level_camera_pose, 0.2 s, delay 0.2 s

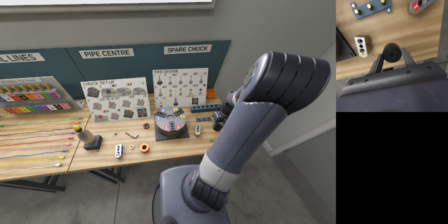R 316 595 385, 0 100 -1, 99 0 12, 52. Base. Head -5 50. Camera 699, 0 77 64, 100 0 0
R579649346500600499599500512052 B500500500 E500500

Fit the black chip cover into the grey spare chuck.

R550640353499600500599501512042
